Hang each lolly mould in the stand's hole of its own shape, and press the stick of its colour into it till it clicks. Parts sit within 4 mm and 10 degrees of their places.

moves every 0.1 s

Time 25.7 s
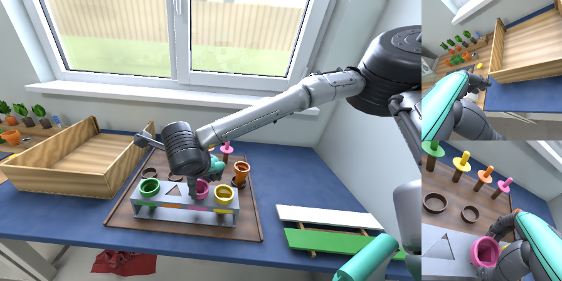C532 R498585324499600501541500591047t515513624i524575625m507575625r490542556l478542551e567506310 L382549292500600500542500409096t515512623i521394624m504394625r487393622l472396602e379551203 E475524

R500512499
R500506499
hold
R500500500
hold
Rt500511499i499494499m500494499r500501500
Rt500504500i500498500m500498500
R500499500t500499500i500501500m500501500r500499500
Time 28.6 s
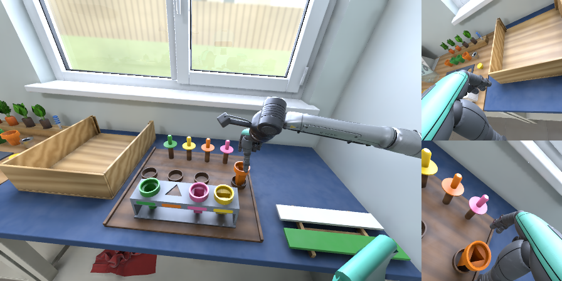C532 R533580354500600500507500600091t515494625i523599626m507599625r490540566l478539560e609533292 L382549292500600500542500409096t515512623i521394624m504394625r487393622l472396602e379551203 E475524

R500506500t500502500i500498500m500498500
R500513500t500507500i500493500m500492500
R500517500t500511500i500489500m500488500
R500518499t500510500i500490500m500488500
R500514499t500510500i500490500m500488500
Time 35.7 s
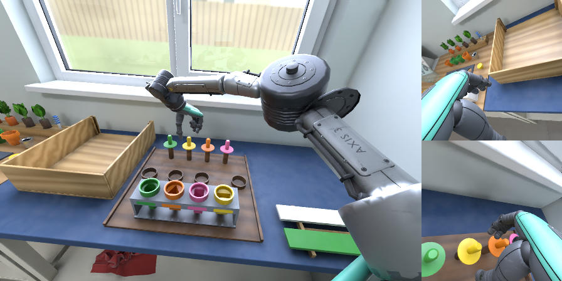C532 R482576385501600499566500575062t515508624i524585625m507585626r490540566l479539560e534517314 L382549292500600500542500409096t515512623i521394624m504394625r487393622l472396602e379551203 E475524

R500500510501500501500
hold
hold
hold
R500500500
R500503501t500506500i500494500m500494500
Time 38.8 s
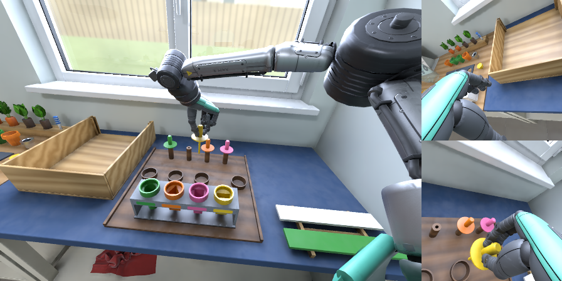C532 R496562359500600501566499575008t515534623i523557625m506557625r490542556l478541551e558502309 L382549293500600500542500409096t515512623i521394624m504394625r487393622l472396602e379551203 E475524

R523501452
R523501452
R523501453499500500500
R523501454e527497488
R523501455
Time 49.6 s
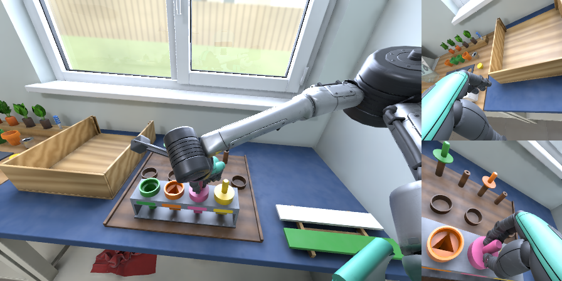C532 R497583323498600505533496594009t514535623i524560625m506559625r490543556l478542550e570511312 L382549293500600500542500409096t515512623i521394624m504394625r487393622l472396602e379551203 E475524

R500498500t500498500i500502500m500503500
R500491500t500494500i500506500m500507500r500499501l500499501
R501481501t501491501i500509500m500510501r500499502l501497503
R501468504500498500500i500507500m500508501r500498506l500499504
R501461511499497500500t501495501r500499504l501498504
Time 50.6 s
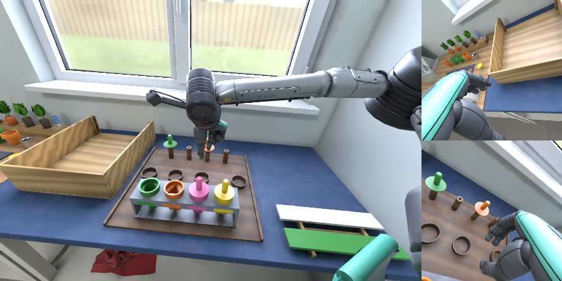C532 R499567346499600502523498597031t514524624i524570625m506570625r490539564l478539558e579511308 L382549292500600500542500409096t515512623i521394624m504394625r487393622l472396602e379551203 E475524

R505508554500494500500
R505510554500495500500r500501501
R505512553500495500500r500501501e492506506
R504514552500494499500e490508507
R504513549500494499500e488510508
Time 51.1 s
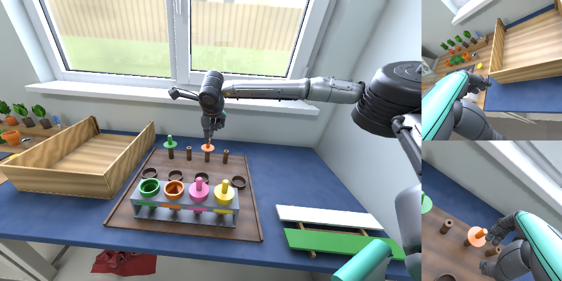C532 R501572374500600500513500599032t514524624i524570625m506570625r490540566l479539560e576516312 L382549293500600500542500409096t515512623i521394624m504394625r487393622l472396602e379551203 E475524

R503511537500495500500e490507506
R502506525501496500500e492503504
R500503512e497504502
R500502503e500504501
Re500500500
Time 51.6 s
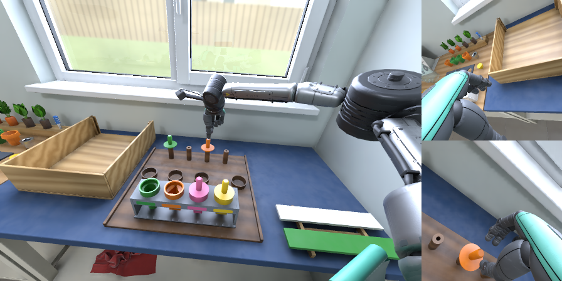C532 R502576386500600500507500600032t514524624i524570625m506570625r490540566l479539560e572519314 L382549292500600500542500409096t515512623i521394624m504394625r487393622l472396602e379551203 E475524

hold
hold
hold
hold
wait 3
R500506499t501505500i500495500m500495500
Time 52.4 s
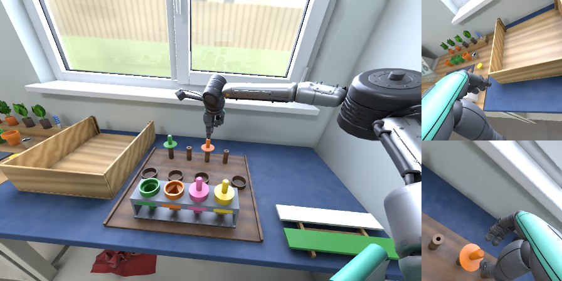C532 R502576386500600500507500600032t514524624i524570625m506570625r490540566l479539560e572518314 L382549293500600500542500409096t515512623i521394624m504394625r487393622l472396602e379551203 E475524

R500512499
R500519500t500505500i500495500m500495500
R500521500t500504500i500494500m500495500
R500521500t500504500i500495500m500495500
R500518500500500501500t500504500i500494500m500495500
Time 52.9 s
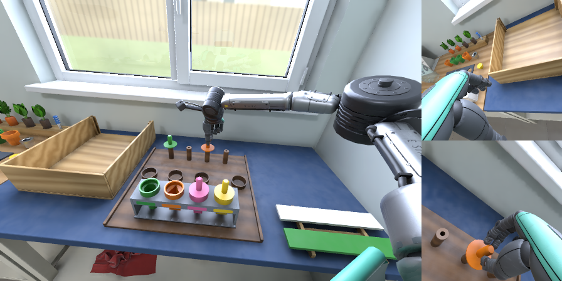C532 R502585386500600500507500600017t515530624i524562626m506562625r490540566l479539560e572522315 L382549292500600500542500409096t515512623i521394624m504394625r487393622l472396602e379551203 E475524

R500513500t500504500i500494500m500495500
R500507499t500504500m500495500
R500503499t500503499i500498499m500499499
Rt501510497i499496498m500496498r500500498l500500498
Rt502518494i498492497m500493496r500500497
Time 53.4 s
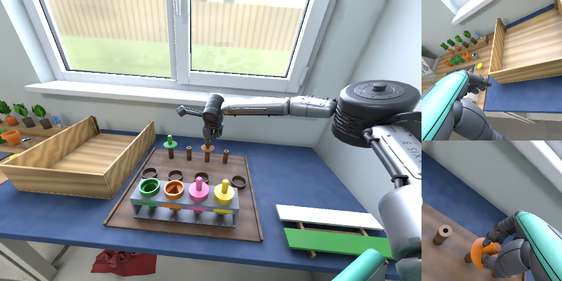C532 R502589386499600500507500600010t515533625i524558626m506558625r490540566l479539560e572523315 L382549293500600500542500409096t515512623i521394624m504394625r487393622l472396602e379551203 E475524

Rt502519493i498491496m500492496l501500497
R501499500t502519493i498490496m500491496r500500497
R501492500r500500497l501501497
R500482500
R499467500r500500497l500500498
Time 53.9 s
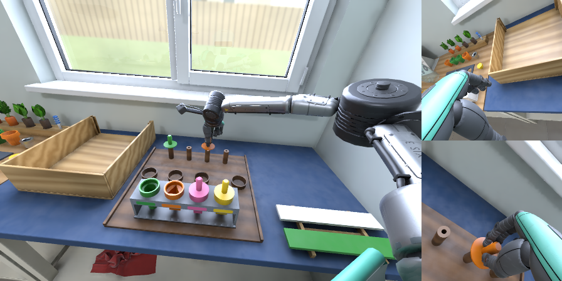C532 R502586386499600500507500600008t515535624i524557625m507558625r490540561l479540555e572522315 L382549292500600500542500409096t515512623i521394624m504394625r487393622l472396602e379551202 E475524

R499455499i498490497l500500498
R497450492r500501497l500500498
R494454483
R489469469l500501498e502483493
R484484456
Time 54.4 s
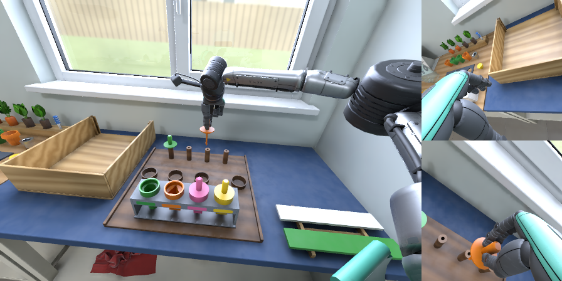C532 R499564378499600501507500600008t515535624i524557626m507558625r491541557l479540553e574514312 L382549292500600500542500409096t515512623i521394624m504394625r487393622l472396602e379551203 E475524

R482494450r499501499
R481498449
R481501449r499501499l500501499
R481500449
R481500449
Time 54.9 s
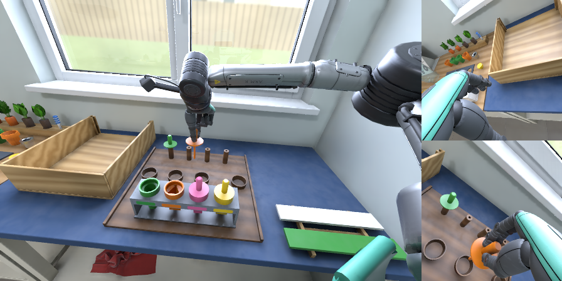C532 R491562354499600501507499600008t515535624i524557626m507558625r490542556l478541551e573509310 L382549292500600500542500409096t515512623i521394624m504394625r487393622l472396602e379551203 E475524

R481501449e485487498
R481501450
R482501453
R486501464
R492500477
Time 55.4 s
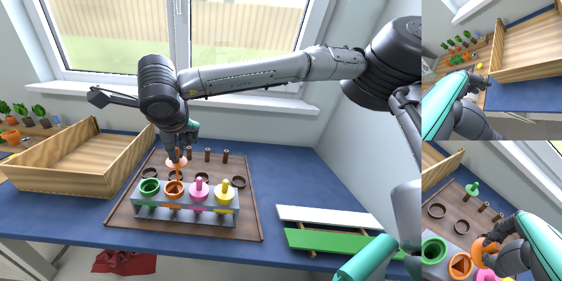C532 R481562329500600501507499600008t515535624i524557626m507558625r490542556l478542551e564504309 L382549292500600500542500409096t515512623i521394624m504394625r487393622l472396602e379551203 E475524

R496500489
hold
hold
hold
R500506499501500500500
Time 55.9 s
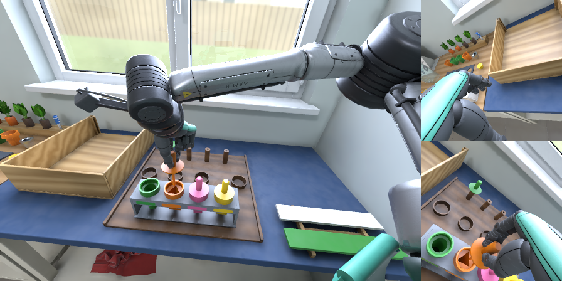C532 R480563324500600500507500600008t515535624i524557626m507558625r490542556l478542551e563503309 L382549292500600500542500409096t515512623i521394624m504394625r487393622l472396602e379551203 E475524

R499514498503500501500
R499524499
R500530500
R501532500e493508505
R500528500
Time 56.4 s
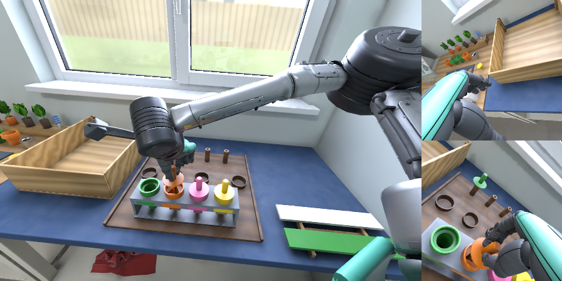C532 R479574324499600503507497600008t515535624i524557626m507558625r490542556l478542551e560507312 L382549292500600500542500409096t515512623i521394624m504394625r487393622l472396602e379551203 E475524

R500521499
R500516499
R500513500
R500512500
R501512499
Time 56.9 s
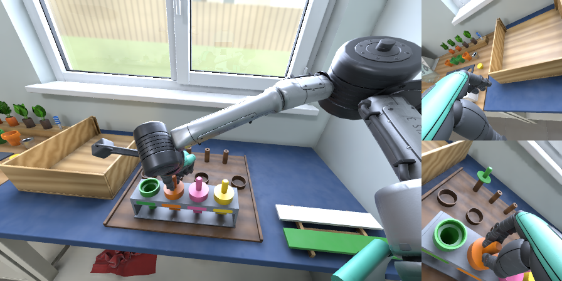C532 R479582325498600504507496600007t515535624i524556625m507558625r490542556l478542551e558509313 L382549293500600500542500409096t515512623i521394624m504394625r487393622l472396602e379551203 E475524

hold
R501511500
hold
R501509500t501514495i498493497m499493497r500501500
R501507500t500505499i499498499m500497499
R501504500t500499500i500501500m500501500r500499500
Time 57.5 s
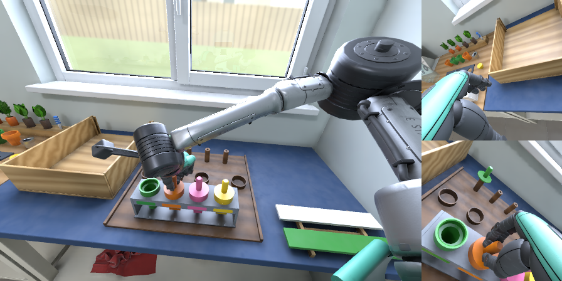C532 R479583324498600504507496600008t515535624i524557625m506559624r490543556l478542551e558509313 L382549293500600500542500409096t515512623i521394624m504394625r487393622l472396602e379551203 E475524

R501502500i500501500r500499500
R501500500t500498500i500502500m500502500
Rt500497500i500502500m500503500
R501498500t500494500i500507500m500506500r500500501l500499501
R500490500t500488501i500513500m500510501r500498503
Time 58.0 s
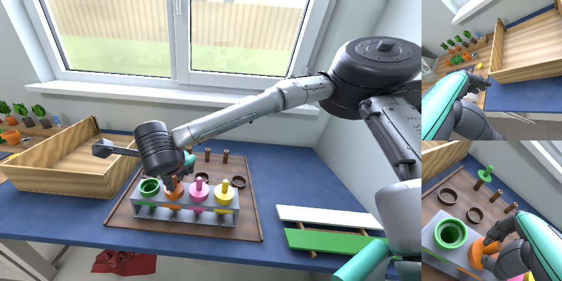C532 R480582324499600503507497600018t515530624i524563625m506564624r490541557l478541551e559509313 L382549292500600500542500409096t515512623i521394624m504394625r487393622l472396602e379551203 E475524

R500480501t500490501i500510500m500507501r500499506l501498505
R499468506t500496500i500505500r500499504l501499504
R497460513m500501500r500500503l501498504
R492470530t500501500r500500502l500500504
R488487546499500499500r500500502e493502502
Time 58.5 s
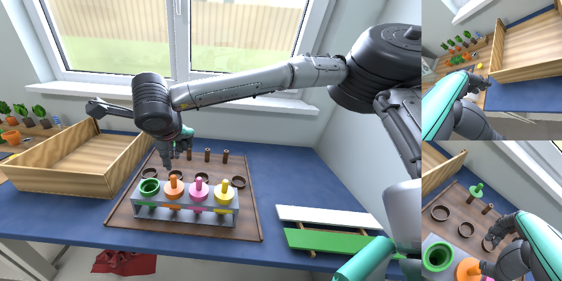C532 R478568331499600503507497600031t515524624i524570625m506570625r490540562l479539557e561506311 L382549293500600500542500409096t515512623i521394624m504394625r487393622l472396602e379551203 E475524

R486500555r500500502e487506505
R485503556r500500502l501500502e484508506
R485506555r500500502e482512507
R486508554500500500500r500500502e478514507
R486511554e475515506
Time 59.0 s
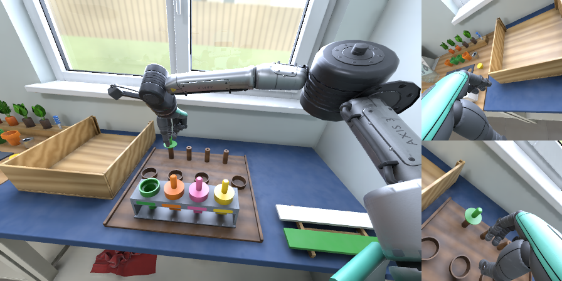C532 R470569359500600501507499600031t515524624i524570625m506570625r490540565l479539560e552511314 L382549293500600500542500409096t515512623i521394624m504394625r487393622l472396602e379551203 E475524

R486512554
R486514553500500500500
R487513550
R490511538
R493507525
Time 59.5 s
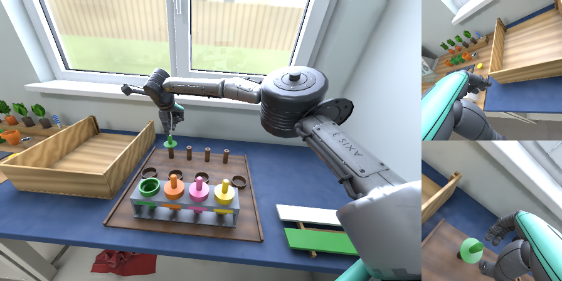C532 R463575386500600499507501600031t515524624i524570625m506570625r490540566l479539560e535521315 L382549292500600500542500409096t515512623i521394624m504394625r487393622l472396602e379551203 E475524

R497503513
hold
R500500500
hold
R499501500t500502500i500497500m500497500
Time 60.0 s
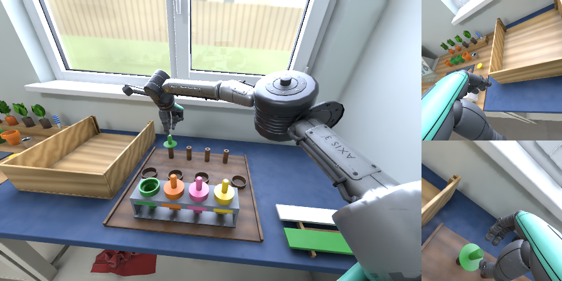C532 R462576388500600500507500600031t515524624i524570625m506570625r490540566l479539560e532522315 L382549292500600500542500409096t515512623i521394624m504394625r487393622l472396602e379551203 E475524

R499505500t500505500i500495500m500495500
R499511499i500495500m500495500
R500518499t500504500i500495500m500495500
R500522500t500504500i500495500m500495500
R500522500t500504500i500495500m500495500
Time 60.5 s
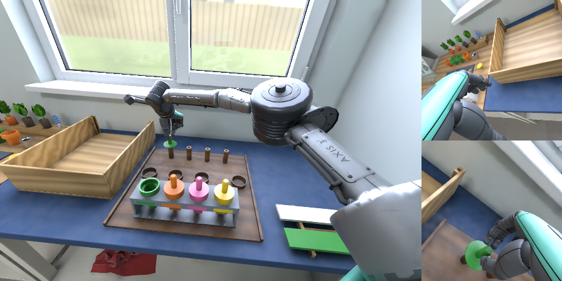C532 R462584388500600500507500600017t516530624i524562625m506562625r490540566l479539560e532525316 L382549292500600500542500409096t515512623i521394624m504394625r487393622l472396602e379551203 E475524

R500518500t499504500i500495500m500495500
R500512499t499504500i500495500m500495500
R500506500t500502500i500496500
R500503500t501507498i499497499m500498499r500500499l500500499
Rt502514495i498495497m500495497r500500497l500500497
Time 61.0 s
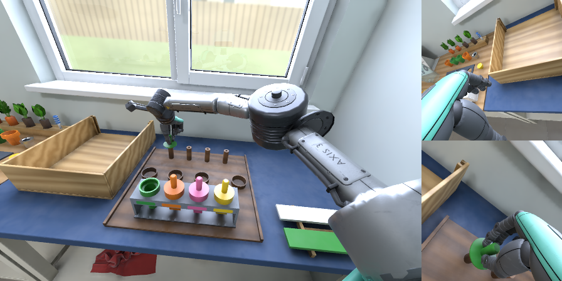C532 R462588388500600501507499600010t515533624i524558626m506558625r490540565l479539560e532528317 L382549292500600500542500409096t515512623i521394624m504394625r487393622l472396602e379551203 E475524

Rt503520492i498492496m499493495
Rt502518493r500500497l501500497
R501499500t502518494i498490497m499492497r500500497l501501497
R501493500
R500483500r500500497l500500498
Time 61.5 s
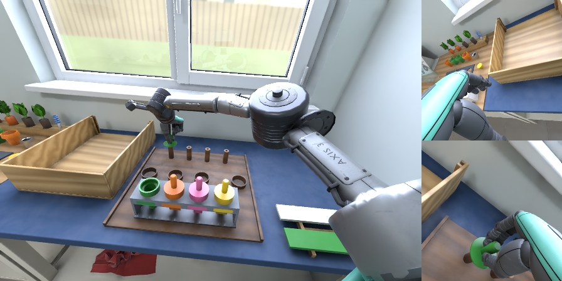C532 R462588388500600500507500600008t515535624i524559625m505557625r490540561l479540555e532527316 L382549292500600500542500409096t515512623i521394624m504394625r487393622l472396602e379551203 E475524

R500468500i498489496r500501497l500500498
R500455498
R501451493r500501498l500501498
R500454484
R500468469
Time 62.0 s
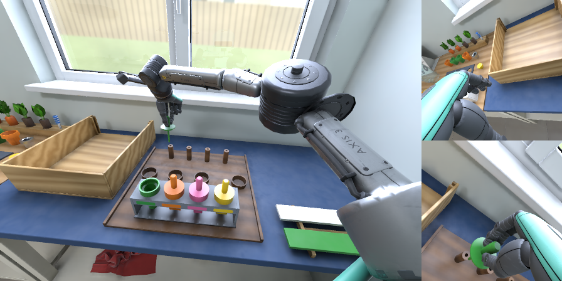C532 R462566385500600501507499600008t515535624i524558625m505557625r490541558l479541552e534518315 L382549292500600500542500409096t515512623i521394624m504394625r487393622l472396602e379551203 E475524

R500482456t501517494r500501499l500501499
R500492449e521480496
R500497447e518482495
R500500446499500500500r499501499l500501499
R500502446
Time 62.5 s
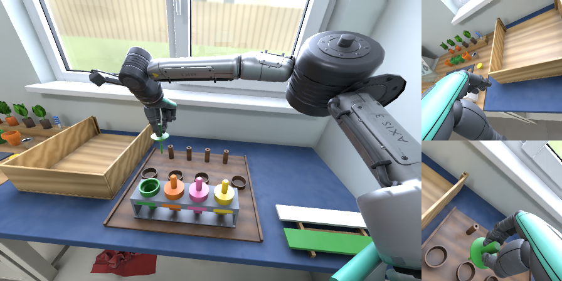C532 R462562357500600501507499600008t515535624i524558625m505557625r490542556l478542551e544509313 L382549293500600500542500409096t515512623i521394624m504394625r487393622l472396602e379551203 E475524

R500502447
R500501447
R499500448
R499501451
R500501462
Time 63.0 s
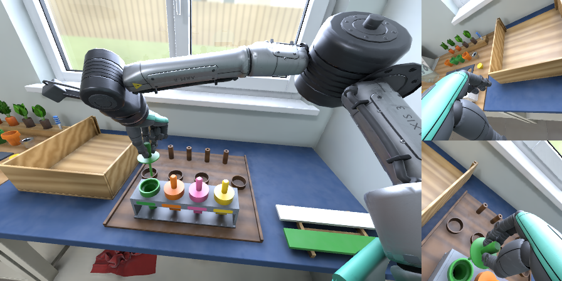C532 R462562330500600501507499600008t515535624i524558625m505557625r490542556l478542551e546504310 L382549293500600500542500409096t515512623i521394624m504394625r487393622l472396602e379551203 E475524

R500501476e496494496
R500501488e498495497
hold
hold
hold
R499507498502500501500
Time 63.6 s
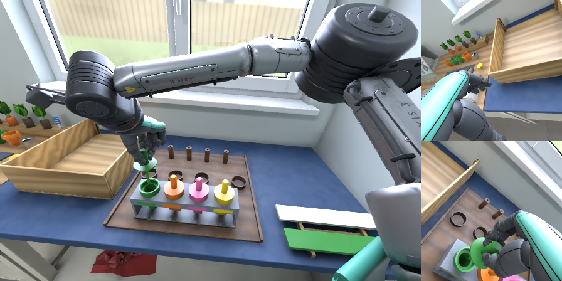C532 R462563326500600500507500600008t515535624i524558625m505557625r490542556l478542551e545502309 L382549293500600500542500409096t515512623i521394624m504394625r487393622l472396602e379551203 E475524

R499515497504500501500
R500524498503500501500
R501531500
R500532500
R500528500
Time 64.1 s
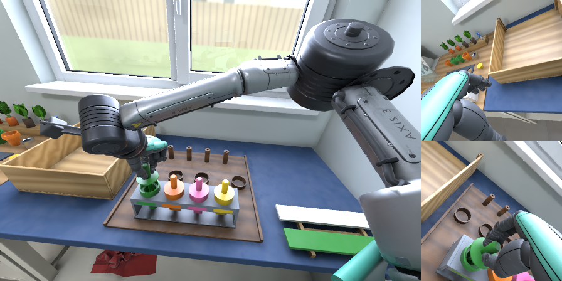C532 R462576325499600504507496600008t515535624i524558625m505557625r490542556l478542551e543506311 L382549293500600500542500409096t515512623i521394624m504394625r487393622l472396602e379551203 E475524

R500521500
R501516499t500517494i498489496r500501500
R501513499
R501514500
R501513500
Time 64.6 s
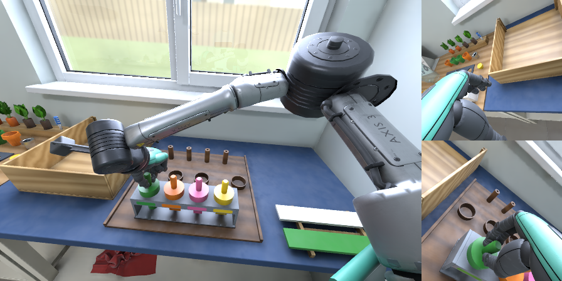C531 R462583326498600505507495600006t514536623i524558625m505556624r490543556l478542551e541509313 L382549293500600500542501409096t515512623i521394624m504394625r487393622l472396602e379551203 E475524

hold
Rt503517494i498490497
R501510500
Rt502513496i498493498m500494498
R501507500t501504499i499497499m500498499
R501505500t500499500i500500499m500501500
R501503500t500498500i500501500
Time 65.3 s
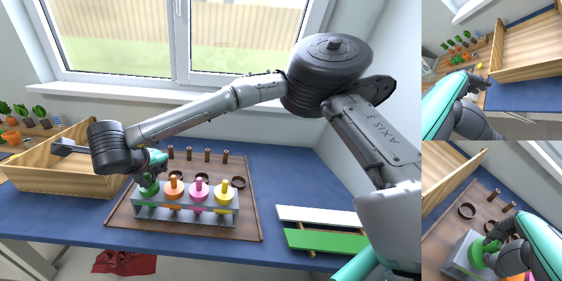C532 R462583325498600504507496600008t514536623i524560625m505557624r490543556l478542551e541509313 L382549293500600500542500409096t515512623i521394624m504394625r487393622l472396602e379551203 E475524

R501501500t500498500i500502500m500502500
Rt500497500i500502500m500502500
R500499500t500493500i500506499m500507500r500499501l500499501
R500494500t500485501i500513499m501515500r500500503l501498504
R500487500t500478501i499516500m501518501r500498506l500499503
R500474500t501480501i500517501m501518501r500499503l501498505
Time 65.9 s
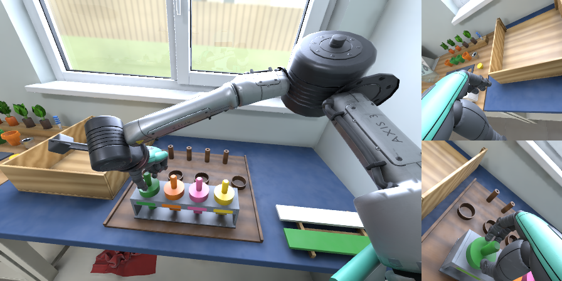C532 R462581325499600504507496600036t514521624i524573625m506572625r490542559l478541554e542508312 L382549293500600500542500409096t515512623i521394624m504394625r487393622l472396602e379551203 E475524

R501463500i500513501m500514501r500497504l500500503
R502457498i500508500m500508500r500498504l500500503e509482491
R503457494t500498500l500500502e507482490
R506462486e509483490
R510469480r500501501
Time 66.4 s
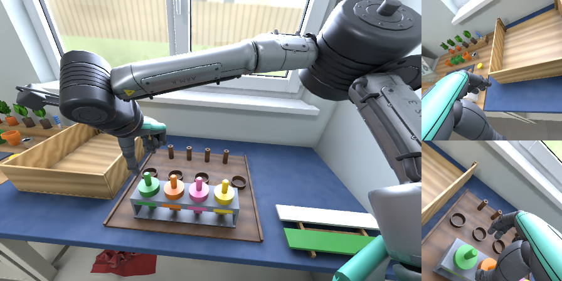C532 R463562323498600504507496600062t515508624i524586625m506585625r490539564l478540558e547500308 L382549293500600500542500409096t515512623i521394624m504394625r487393622l472396602e379551203 E475524

R509480481r500501501l501500501
R506489486r500501501
R503496493
Rl500499501
R500500500
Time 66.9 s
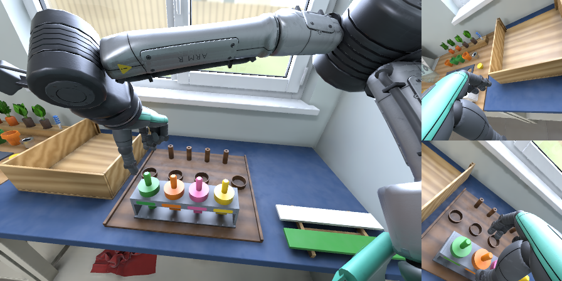C532 R466554316498600504507496600062t515508624i524586625m506585625r490540566l479540559e549497306 L382549292500600500542500409096t515512623i521394624m504394625r487393622l472396602e379551203 E475524

hold
hold
hold
hold
hold
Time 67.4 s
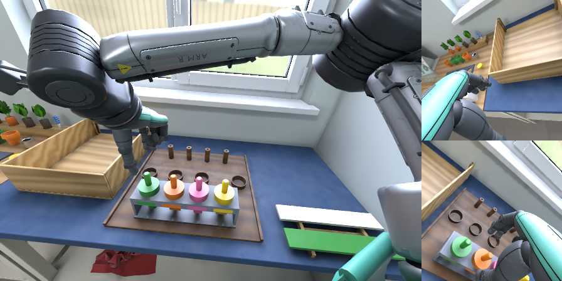C532 R466554316499600504507496600062t515508624i524586625m506585625r490540566l478539560e549497306 L382549292500600500542500409096t515512623i521394624m504394625r487393622l472396602e379551203 E475524

hold
hold
hold
hold
hold
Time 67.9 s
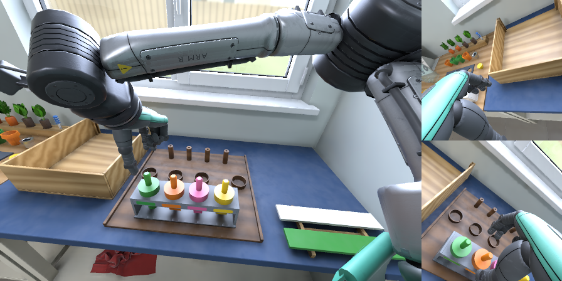C532 R466554316499600504507496600062t515508624i524586625m506585625r490540566l478539560e549497306 L382549292500600500542500409096t515512623i521394624m504394625r487393622l472396602e379551203 E475524

done
